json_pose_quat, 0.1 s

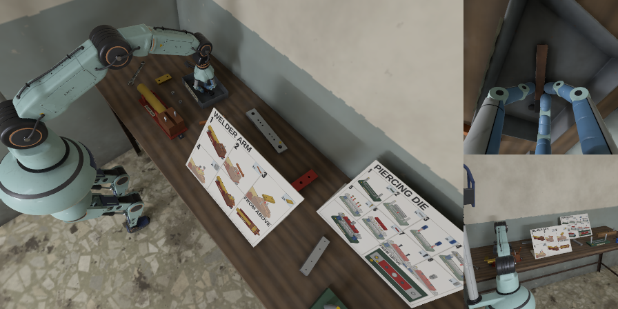R 661 5 19, 6 0 -100, 100 -4 6, 14, tips 0 -19 146, 15 7 145, -1 10 138. Base. Camera 213 -737 930, 32 36 -88, 81 -59 6
{"arm": {"position": [0.661, 0.005, 0.019], "rotation": [0.021, 0.722, 0.691, 0.023], "gripper": 0.014, "thumb": [0.000, -0.019, 0.146], "index": [0.015, 0.007, 0.145], "middle": [-0.001, 0.010, 0.138]}, "base": [0.000, 0.000, 0.000]}

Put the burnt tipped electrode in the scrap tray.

{"arm": {"index": [0.014, 0.007, 0.144], "middle": [-0.001, 0.011, 0.141]}}
